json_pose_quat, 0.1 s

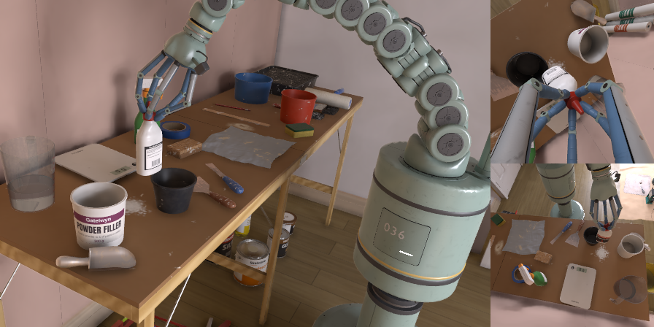R 525 -503 254, 33 -30 -90, 21 -90 38, 23, tips 0 -16 190, 17 -6 191, 10 14 189, -11 15 192, -16 -5 190. Camera 1163 252 604, -73 -54 -42, -63 77 11
{"arm": {"position": [0.525, -0.503, 0.254], "rotation": [0.175, 0.964, 0.136, 0.146], "gripper": 0.023, "thumb": [0.000, -0.016, 0.190], "index": [0.017, -0.006, 0.191], "middle": [0.010, 0.014, 0.189], "ring": [-0.011, 0.015, 0.192], "little": [-0.016, -0.005, 0.190]}}

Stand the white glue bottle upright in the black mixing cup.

{"arm": {"position": [0.501, -0.492, 0.255], "rotation": [0.169, 0.965, 0.135, 0.145], "gripper": 0.019, "thumb": [0.000, 0.009, 0.179], "index": [-0.023, 0.005, 0.169], "middle": [-0.008, -0.011, 0.176], "ring": [0.014, -0.021, 0.168], "little": [0.018, 0.004, 0.173]}}
